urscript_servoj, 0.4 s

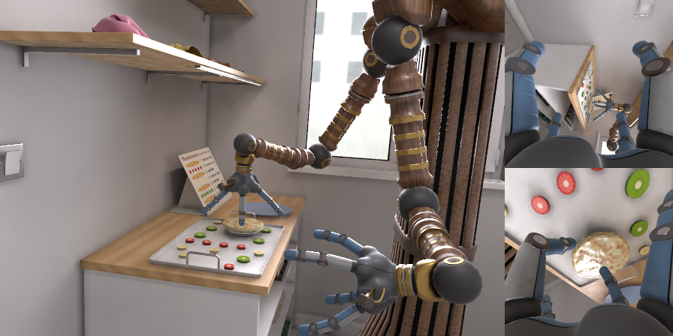R joints 36 29 -84 102 22 -110 130, 542 -54 89, 3 -16 -99, 22 -96 16, 72, tips 0 -46 179, 144 0 159, 0 46 179, -146 0 157. L joints 25 -14 64 96 88 -106 131, 239 561 142, 92 -31 -25, 39 62 67, 195, tips 0 110 179, 110 0 179, 0 -110 179, -110 0 179. Torso joints 519. Base. Camera 213 1417 512, 20 -97 -16, -98 -21 5
servoj([0.6226, 0.5009, -1.4677, 1.7867, 0.3907, -1.9214, 2.2733]) # right
rq_move(161) # right
set_thumb([0.000, -0.046, 0.179]) # right
set_index([0.144, 0.000, 0.159]) # right
set_middle([0.000, 0.046, 0.179]) # right
set_ring([-0.146, 0.000, 0.157]) # right
servoj([0.4436, -0.2529, 1.1170, 1.6742, 1.5294, -1.8585, 2.2814]) # left
rq_move(0) # left
set_thumb([0.000, 0.110, 0.179]) # left
set_index([0.110, 0.000, 0.179]) # left
set_middle([0.000, -0.110, 0.179]) # left
set_ring([-0.110, 0.000, 0.179]) # left
set_torso([0.519])
set_base([0.000, 0.000, 0.0000])

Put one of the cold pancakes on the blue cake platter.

servoj([0.5869, 0.4957, -1.4315, 1.7670, 0.3788, -1.9388, 2.3716]) # right
set_thumb([0.000, -0.045, 0.178]) # right
set_index([0.147, 0.000, 0.158]) # right
servoj([0.4437, -0.2529, 1.1176, 1.6761, 1.5304, -1.8598, 2.2833]) # left
set_torso([0.518])
set_base([0.000, 0.000, 0.0002])
